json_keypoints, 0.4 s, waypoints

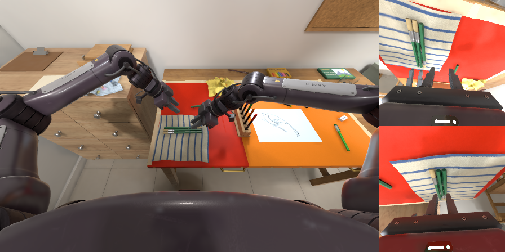R 456 -19 811, 0 64 -77, -100 0 0, 20. L 533 61 838, 6 -54 -84, 99 12 0, 34. Base. Head 0 56. Camera 127 0 1286, 56 0 -83, 0 -100 0
{"right": {"points": [455.8, -95.6, 903.0, 475.6, -19.1, 810.5, 435.7, -19.2, 810.6]}, "left": {"points": [525.4, 125.9, 939.2, 559.9, 64.4, 838.3, 506.4, 57.9, 838.4]}, "base": [0.0, 0.0, 0.000], "head": [0.000, 0.977]}

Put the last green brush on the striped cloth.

{"right": {"points": [426.4, -131.1, 945.2, 448.3, -69.7, 842.0, 403.4, -70.0, 842.1]}, "left": {"points": [606.0, 8.0, 899.4, 642.2, -55.2, 800.2, 588.8, -62.8, 800.2]}, "base": [0.0, 0.2, 0.000], "head": [-0.003, 0.977]}
